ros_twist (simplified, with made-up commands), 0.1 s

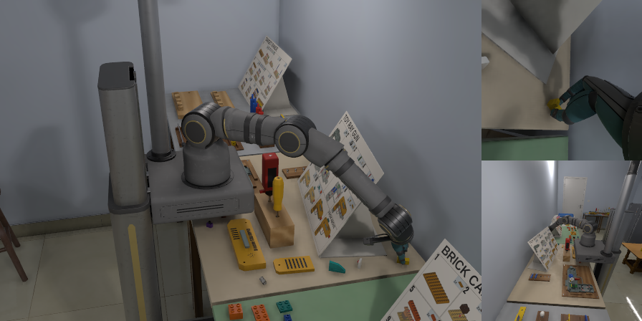R 552 -265 16, 24 -14 -96, 49 87 0, 3, tips 13 28 104, 13 50 105, 5 37 60. Base. Camera -99 -1270 901, 18 87 -46, 98 -20 -1

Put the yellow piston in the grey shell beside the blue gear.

twist: {linear: {x: 0.000, y: 0.000, z: 0.059}, angular: {x: 0.00, y: 0.00, z: 0.00}}
gripper: {position: 0.000}
thumb: {thumb_x: 0.000, thumb_y: 0.000, thumb_z: 0.000}
index: {index_x: 0.000, index_y: 0.000, index_z: 0.000}
middle: {middle_x: 0.000, middle_y: 0.001, middle_z: -0.012}
cmd_vel: {linear: {x: 0.000, y: 0.000}, angular: {z: 0.00}}
